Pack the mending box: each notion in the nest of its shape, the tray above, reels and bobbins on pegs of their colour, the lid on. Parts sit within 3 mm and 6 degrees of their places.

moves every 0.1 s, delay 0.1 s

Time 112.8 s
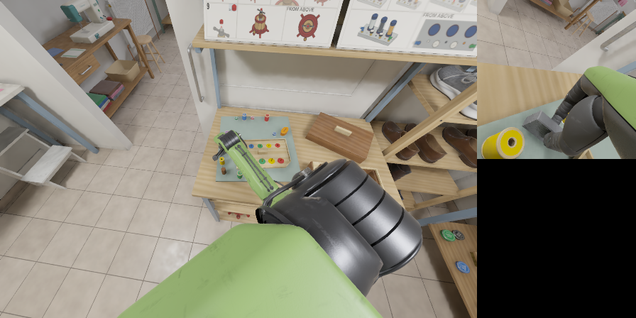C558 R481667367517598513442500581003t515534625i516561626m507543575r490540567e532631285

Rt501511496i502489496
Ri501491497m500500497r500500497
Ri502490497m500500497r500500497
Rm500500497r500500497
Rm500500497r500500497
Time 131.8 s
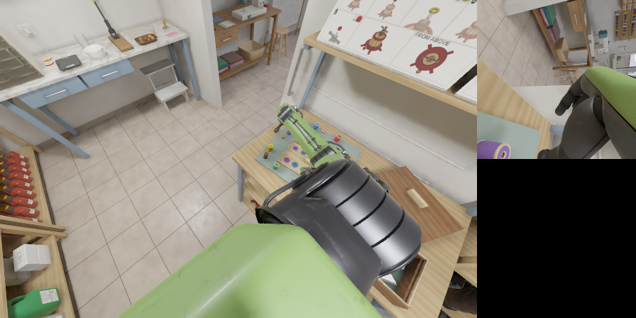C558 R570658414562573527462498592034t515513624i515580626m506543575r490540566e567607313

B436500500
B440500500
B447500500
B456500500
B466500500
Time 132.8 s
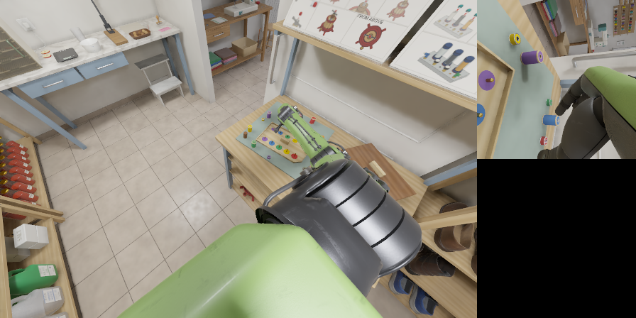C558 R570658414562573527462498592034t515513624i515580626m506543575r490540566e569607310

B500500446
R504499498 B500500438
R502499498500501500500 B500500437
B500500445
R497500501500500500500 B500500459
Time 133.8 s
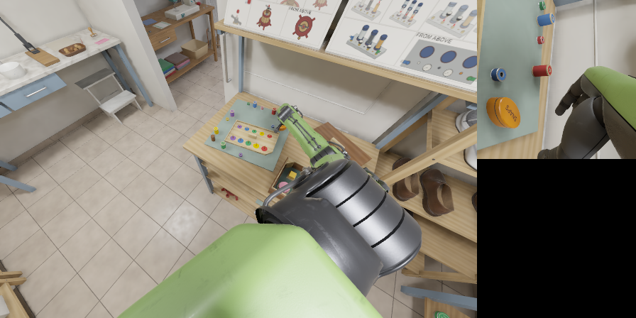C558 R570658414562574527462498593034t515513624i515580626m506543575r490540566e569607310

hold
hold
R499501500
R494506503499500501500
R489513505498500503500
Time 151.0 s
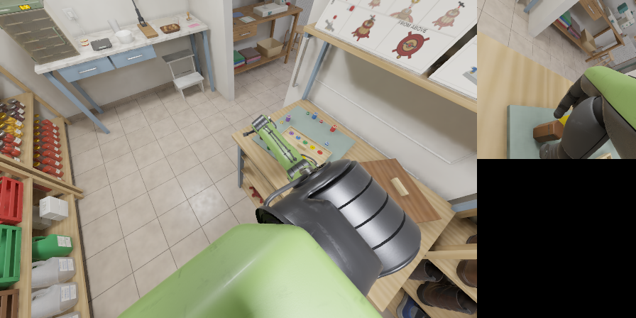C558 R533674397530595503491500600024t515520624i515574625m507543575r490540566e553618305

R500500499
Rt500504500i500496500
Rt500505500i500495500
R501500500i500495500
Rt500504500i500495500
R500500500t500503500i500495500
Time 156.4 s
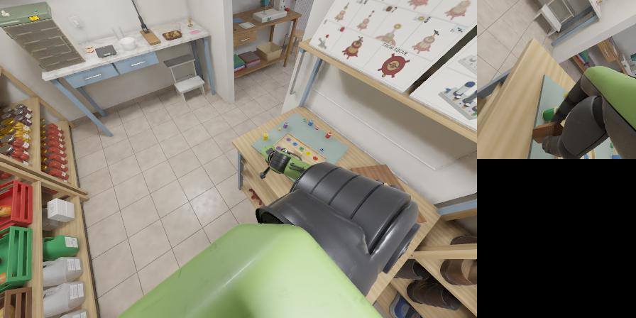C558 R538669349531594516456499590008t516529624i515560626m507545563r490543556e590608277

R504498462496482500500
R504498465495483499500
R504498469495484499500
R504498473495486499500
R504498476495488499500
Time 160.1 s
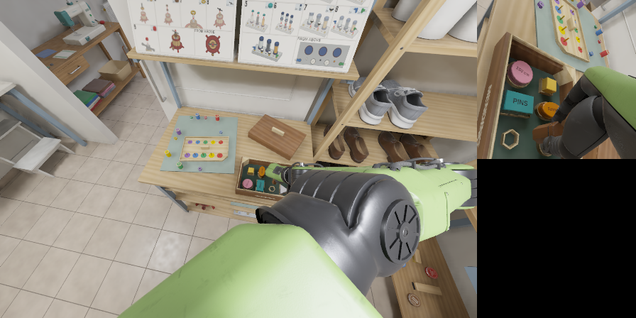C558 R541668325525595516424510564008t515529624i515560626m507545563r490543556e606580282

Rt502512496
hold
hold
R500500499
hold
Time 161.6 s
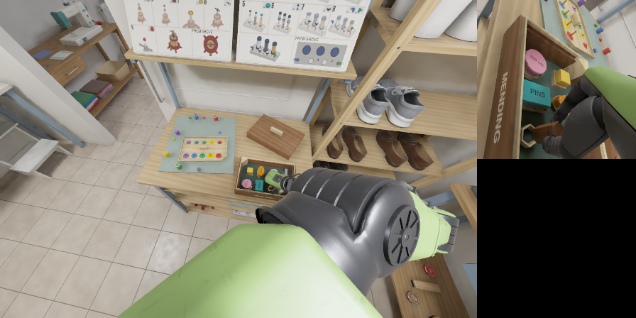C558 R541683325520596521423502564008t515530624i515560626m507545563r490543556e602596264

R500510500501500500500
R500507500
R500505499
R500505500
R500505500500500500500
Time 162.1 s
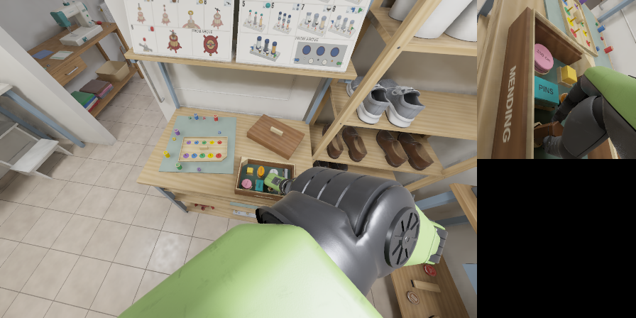C558 R541688324520596522423501564008t515530624i515560626m507545563r490543556e598601259

R500505500
R500503500500500500500
hold
hold
Rt501509498i501491497
Rt500503499i500497499
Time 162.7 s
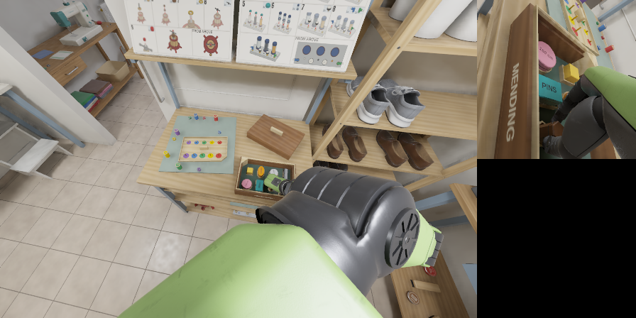C558 R541689325520595522424501564008t515530624i515560626m507545563r490543556e597603258

Rt500499500i500501500
Rt500498500i500502500
Rt500497500i500503500
Rt500496500i499504500
Rt500496500i500507499m500500502r500498504
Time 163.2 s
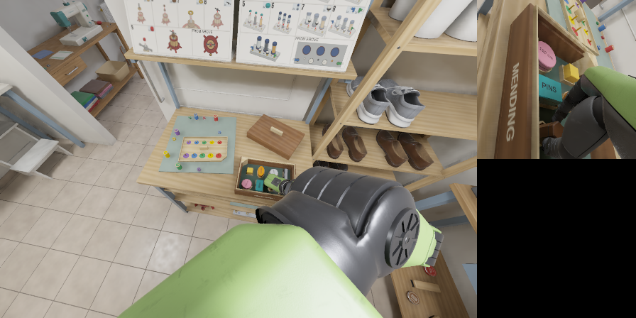C558 R541689325520595522424501564011t515527624i515563626m507545563r490543556e597603258

Rt500499500i500505499m499499507r500497506
Ri500503500m499499505r500497507
Rm499500506r500499506
R499499500m500500502r500500504
R499493500m500500502
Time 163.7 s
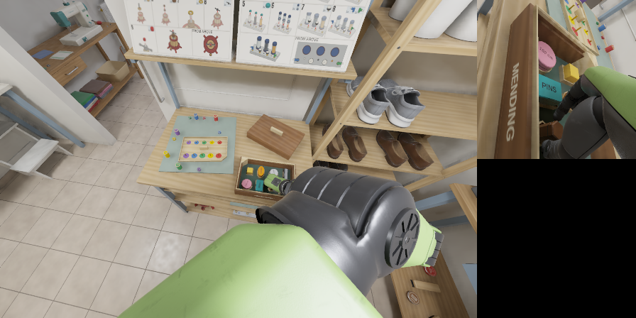C558 R541689325520595522424501564017t515525624i515570626m506544569r490540563e597603258

R500485500499500500500m500500502r500500501
R500477500498499499500r500500501
R500472500497499499500m500500502
R500472500497497499500m500500502
R500477500498494498500m500500502
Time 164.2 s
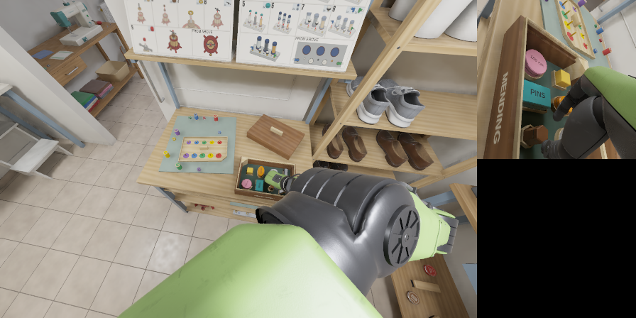C558 R541681325520596520423503564017t515525624i515570626m506543572r490540566e602595265

R500487500m500500502
hold
hold
hold
hold
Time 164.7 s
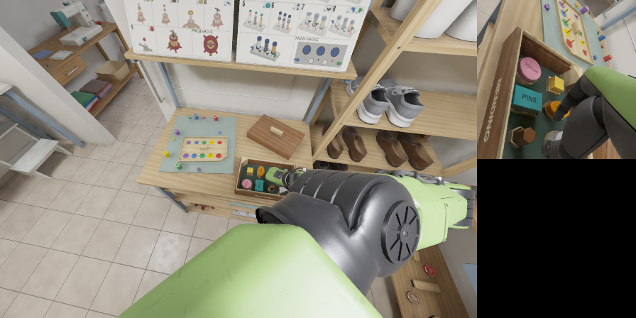C558 R541675325521596519420506559016t515525624i515570626m506543574r490540566e606586273

hold
B500500505
B500500514
B500500526
R499499500 B500500536
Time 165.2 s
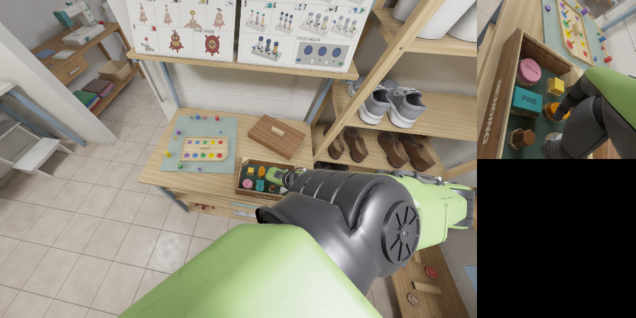C558 R541675325521596519420505559016t515525624i515570626m506543574r490540566e606586273

B500500546
B500500554
B500500562
B500500569
R499500500 B500500574
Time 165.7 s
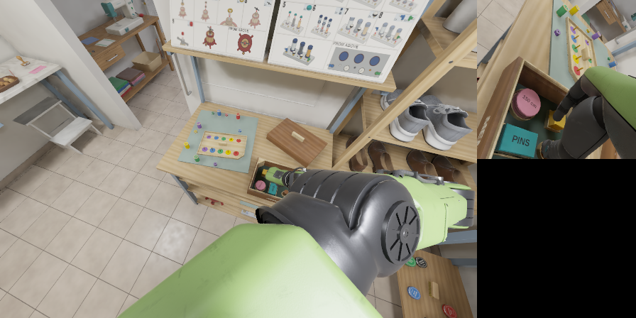C558 R541674325521596519420506559016t515525624i515570626m506543574r490540566e606586273

B500500578
B500500581
B500500584
R499499500500499500500 B500500584
B500500583
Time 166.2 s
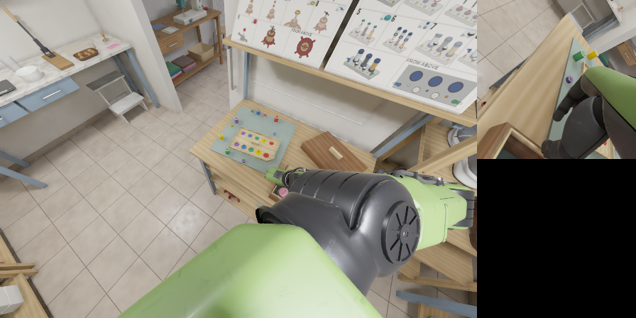C558 R541674325521596519420505559016t515525624i515570626m506543574r490540566e606586273

B500500579
R500500499 B500500575
B500500570
B500500564
R500500500 B500500556
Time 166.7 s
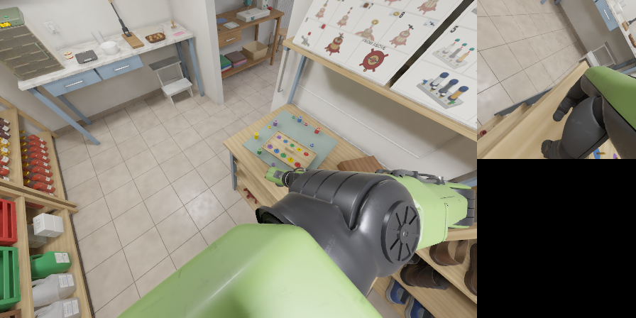C558 R541674324521596520419505559016t515525624i515570626m506543574r490540566e606586273

B500500548
B500500538
B500500528
B500500518
R501500500500501500500
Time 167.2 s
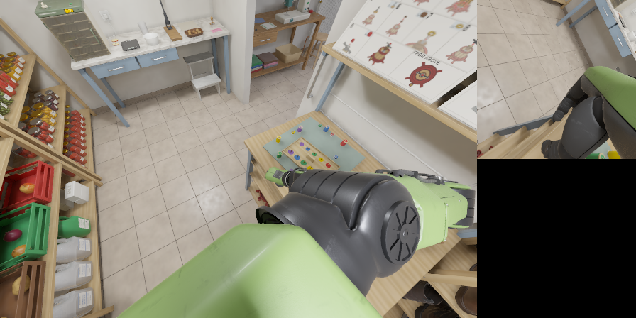C558 R541674325521596520419506559016t515525624i515570626m506543574r490540566e606586274

hold
hold
R500500499
hold
hold
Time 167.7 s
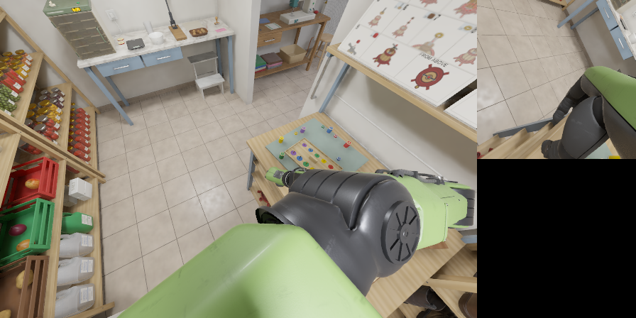C558 R541674325521596519420506559016t515525624i515570626m506543574r490540566e606586274

R500500500
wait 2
R508500506499504499500t500491501i500508500
R517500513498507497500t500482501i500517500
R526500520498511495500t500481501i500518500
R532500524498514495500t500488500
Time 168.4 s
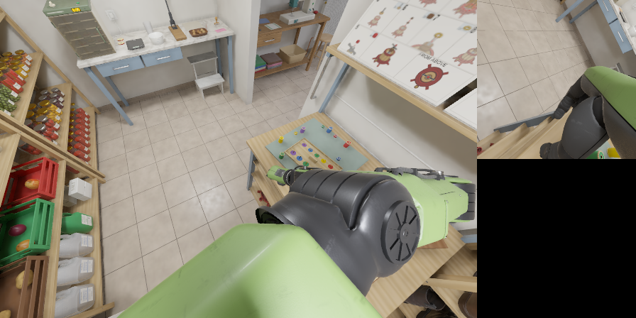C558 R545674327524596517423508563028t515517625i515577626m506543574r490540566e606583278

R538500528499517495500
R542500530500518494500
R545499531501517494500
R546499532502514494500
R546500532503510494500
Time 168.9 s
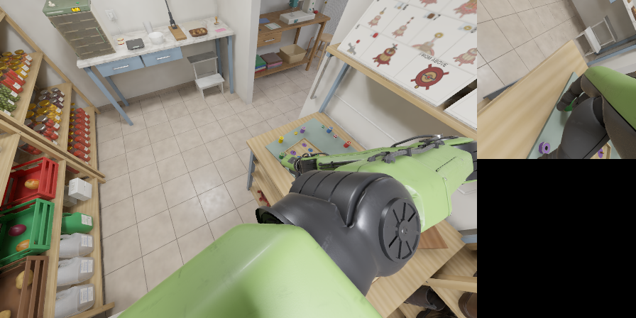C558 R566674341536593506445515582046t515505625i515589626m506543574r490540566e606571293

R546500532503506494500
R547500532502502495500
R546500531502498496500
R543500529502496498500
R540499526502495499500
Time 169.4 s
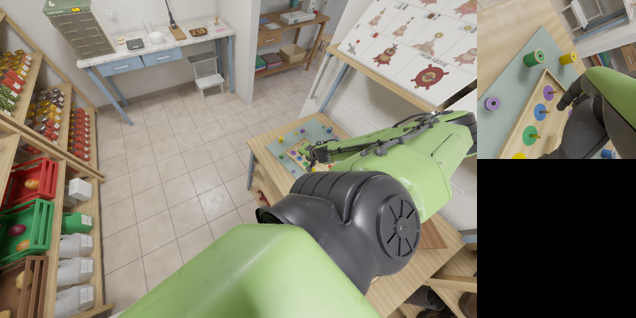C558 R590674358545589507454516587046t515505625i515589626m506543574r490540566e603565301

R536498521503495500500
R530497517503496500500
R517498510
R506499504501499500500
hold
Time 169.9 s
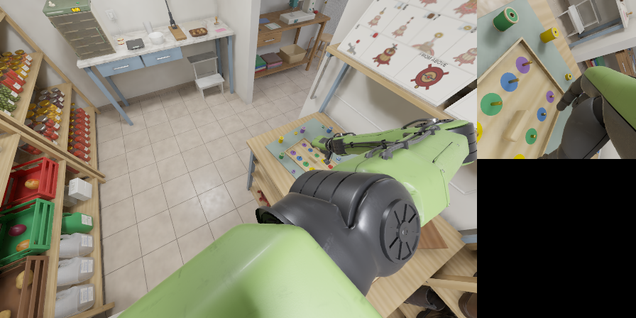C558 R607673368544589513448513584046t515505625i515589626m506543574r490540566e604568299

hold
hold
hold
R498504498501499501500
R496509497502497501500
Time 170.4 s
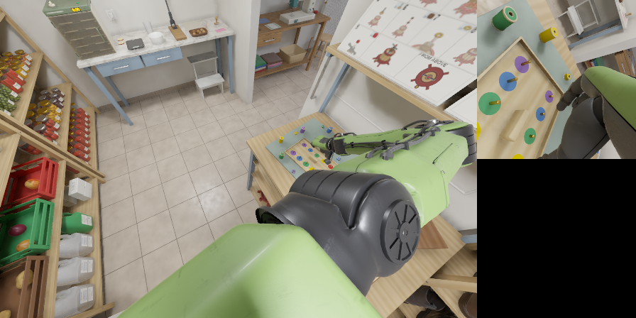C558 R607674368544589514447513584046t515505625i515589626m506543574r490540566e604568298

R496513496503494502500
R497515497504493502500
R499518497505495502500
R500521498505497501500
R500521499505499501500
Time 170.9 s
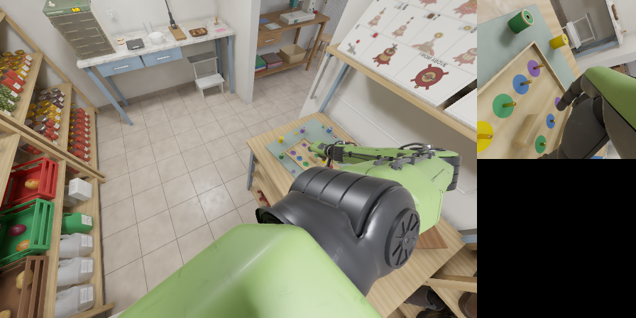C558 R606681367539589523440506580046t515505625i515589626m506543574r490540566e604580290

R499518500504500500500
R499515500503500500500
R500512500502500500500
R500509500502500500500
R499507500
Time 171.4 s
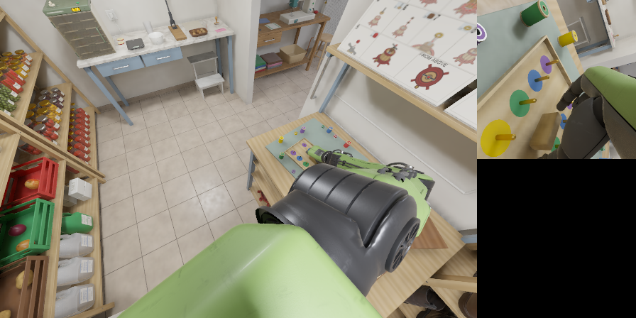C558 R606690367539588529440501580046t515505625i515589626m506543574r490540566e599593285

hold
R500501500
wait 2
Rt500502500i500498500
Rt500503500i500497500
Ri500496500
Rt500503500i500497500
Ri500496500
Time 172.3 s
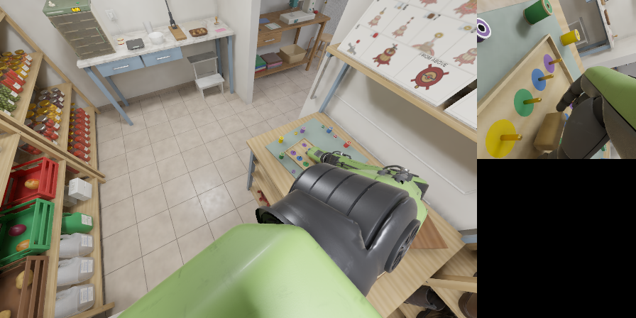C558 R606691367539587530440500580041t515508625i515585626m506543574r490540566e598596284

Rt500503500i500496500
Ri500496500
Rt500503500i500496500
Rt500503500i500495500
Rt500503500i500495500
Rt500503500i500500499
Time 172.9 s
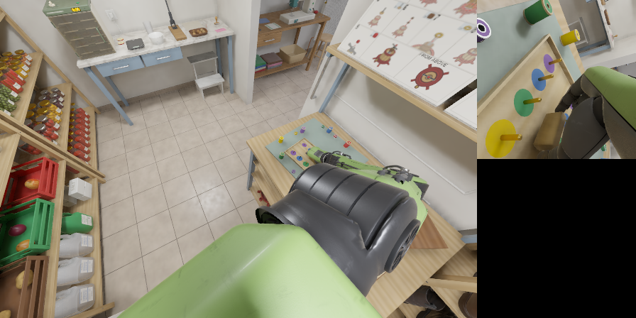C558 R606691367539587530440500580034t515512625i515580626m506543574r490540566e598595284

Rt500504500i500501500
Rt500504500
Rt500500499
Rt500506499i500493499m500500499r500500499
Rt501512498i501486498m500500497r500500497
Rt501517498i502482497
Rm500500497r500500497
Rt501518497i502482497m500500497r500500497
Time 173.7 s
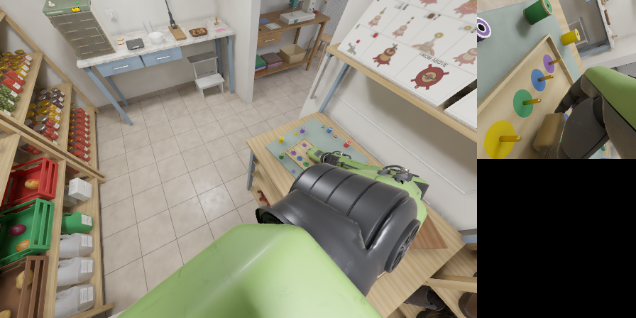C558 R606691367539587530440500580028t515517624i515576625m506543572r490540563e598595284

Rm500500497
Rm500500497r500500497
R499499500m500500497r500501497
R500492501499500500500
R500485502498501500500m500500497r500501497
R499482502497504500500
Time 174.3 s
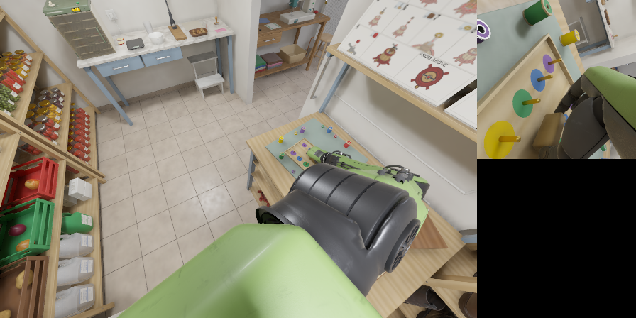C558 R605690367539587529440500580028t515517624i515576625m506543567r490541558e598594285

R497484501497509500500
R497487501498514500500m500501498r500501499
R496490501499517499500
R495492501501518499500
R494492500502519499500
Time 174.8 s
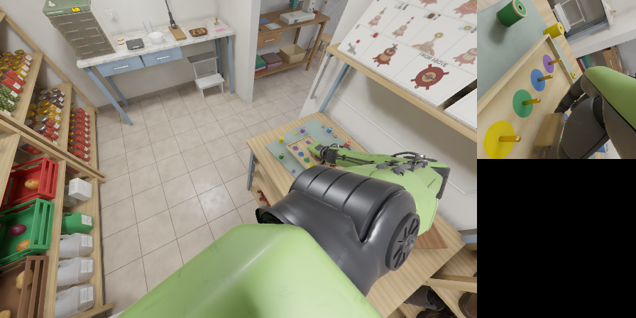C558 R605683367543588518455504589028t515517624i515576625m506544563r490543556e602585288

R493492500503519499500
R492491499503518499500
R489491497504518499500
R485492497504519498500
R483493497503519498500
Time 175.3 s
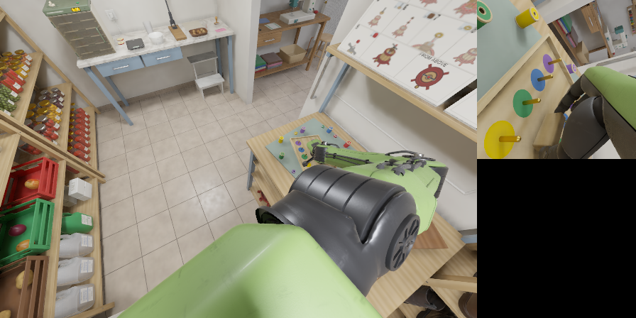C558 R601679366549587506488500599028t515517624i515576625m506544563r490543556e601586288

R484494498503519498500
R486495499502519498500
R488496500501519499500
R490496500500518499500
R491496501500518499500
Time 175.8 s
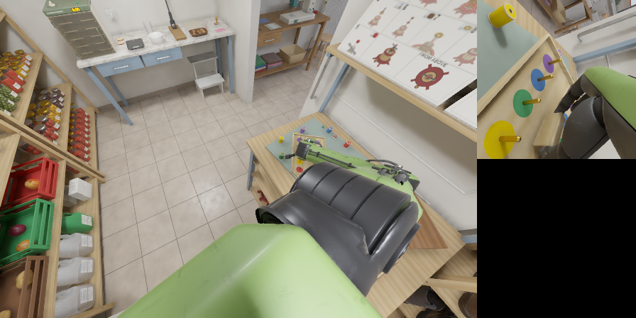C558 R594676365551586493522495597028t515517624i515576625m506544563r490543556e595598288

R492496501500519500500
R492496501500519500500
R493495500499519500500
R493495500499519500500
R493495500500519500500
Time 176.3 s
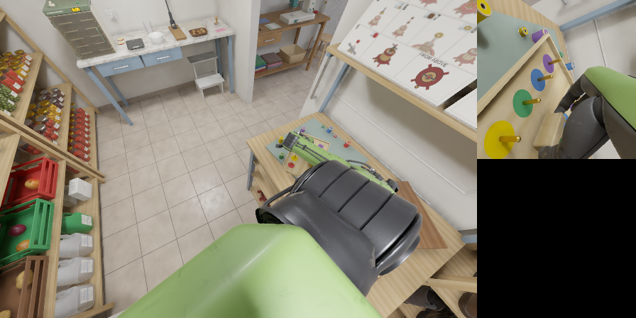C558 R589675365546585476554495584028t515517624i515576625m506544563r490543556e584607293

R493495500500519501500
R493495500500519500500
R493495500500519500500
R493495499500518500500
R492494499500518500500
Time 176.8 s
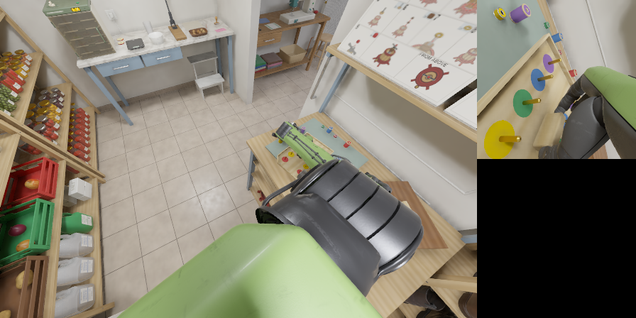C558 R585673365534586461579496561028t515517624i515576625m506544563r490543556e573611300

R492494499500517500500
R492494499500516500500
R493495499499514500500
R494495499499512500500
R496496499
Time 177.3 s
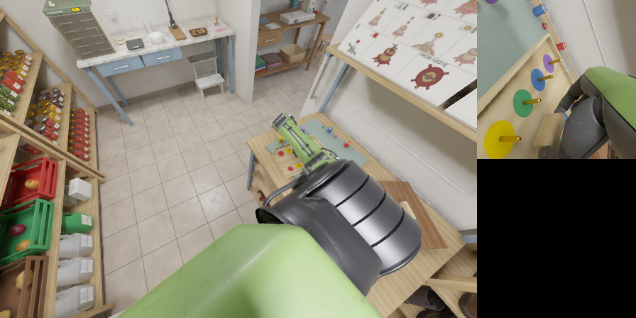C558 R581671364521586453594497534028t515517624i515576625m506544563r490543556e565611308

R498498499500502499500
hold
hold
R500499500500500500500 B500500499
B500500489
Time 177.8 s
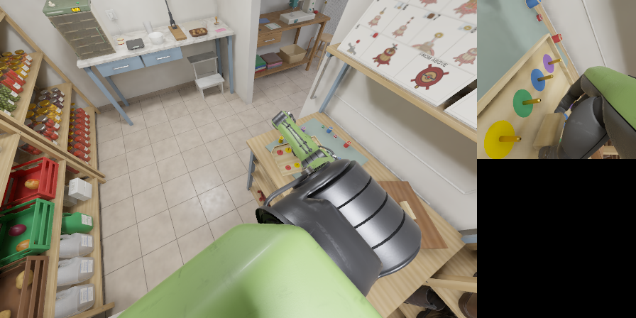C558 R580670364518586451596496529028t515517624i515576625m506544563r490543556e563611309

B500500471
R501499499 B500500454
B500500445
R502500499 B500500446
B500500458
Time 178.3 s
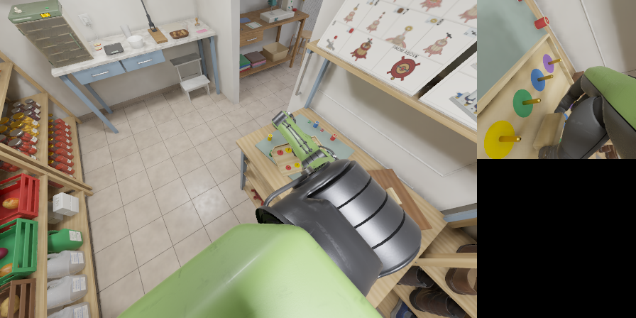C558 R580670363518585451596496529028t515517624i515576625m506544563r490543556e564611309

R498499500 B500500478
B503500494
R497498500 B511500501
R498499501 B521500501
B531500501
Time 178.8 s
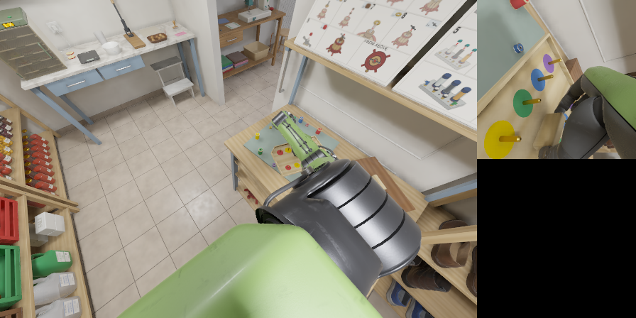C558 R579670364518586452596496529028t515517624i515576625m506544563r490543556e562611312

B541500500
B550500500
B556500500
B562500500
B567500500
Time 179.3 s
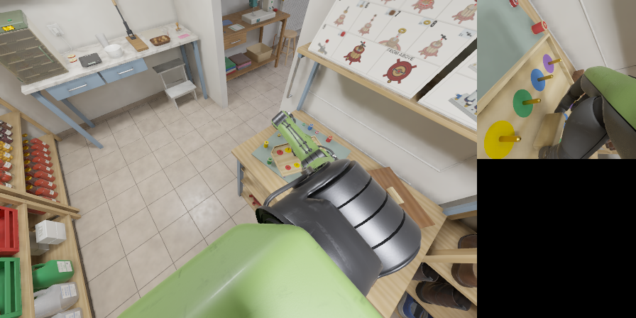C558 R579670364518586451596496529028t515517624i515576625m506544563r490543556e563611310

B570500500
B571500500
B571500500
B570500499
B567500499
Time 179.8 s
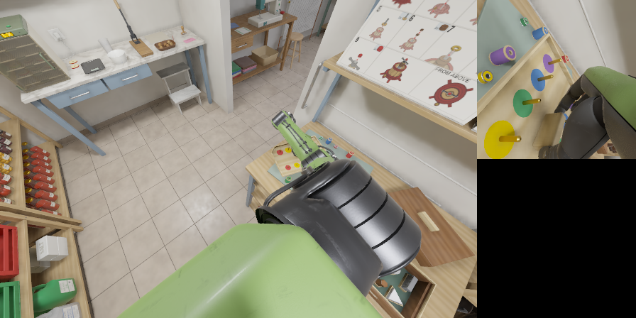C558 R580670364518586451596496529028t515517624i515576625m506544563r490543556e563611309

B562500500
B556500500
B548500500
B540500500
B530500500
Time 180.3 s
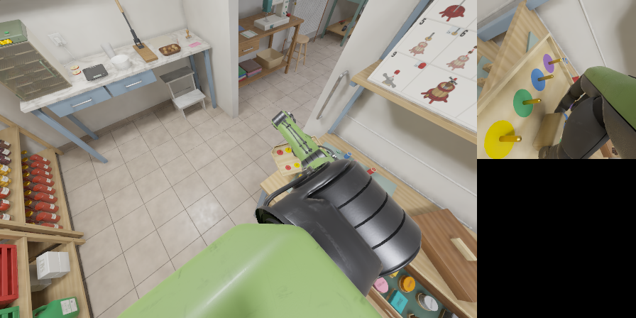C558 R580670363518585451596496529028t515517624i515576625m506544563r490543556e564611309

B520500500
B510500500
B503500497
B500500490
B499500481
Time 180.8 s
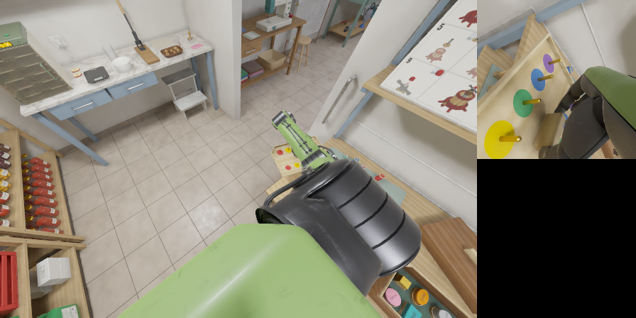C558 R580670363518585451596496529028t515517624i515576625m506544563r490543556e564611309

B499500472
R500500500 B500500464
B500500456
R501499499 B500500448
B500500441
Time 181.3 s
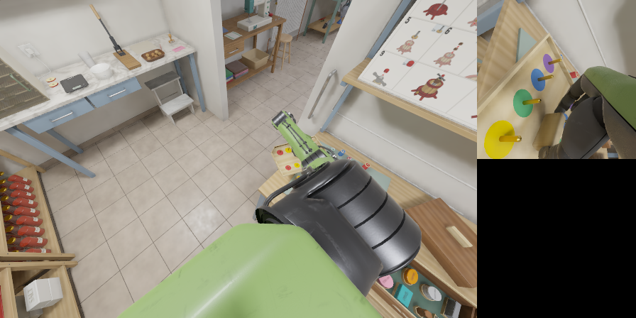C558 R580670363518585451596496529028t515517624i515576625m506544563r490543556e564611309

B500500435
B500500429
B500500424
B500500420
B500500417
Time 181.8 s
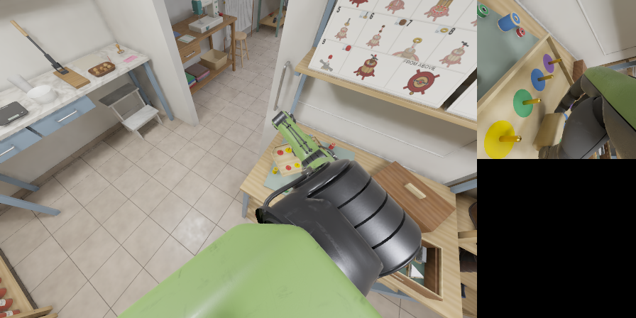C558 R580670363518585451596496529028t515517624i515576625m506544563r490543556e563611309

R501499499 B500500416
B500500415
B500500414
B500500415
B500500416
